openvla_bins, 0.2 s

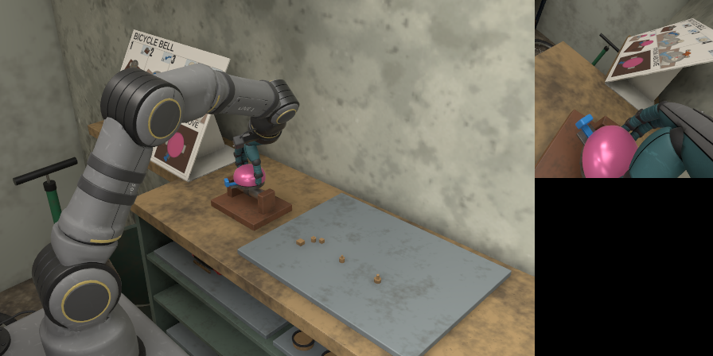R -37 -10 1168, 3 88 47, -47 -41 79, 59, tips 11 3 104, 18 75 105, 3 74 105. Base. Camera 634, -3 -88 -48

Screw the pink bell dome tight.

128 128 128 130 193 163 139 128 128 128 128 128 128 128 128 128 128 128 128
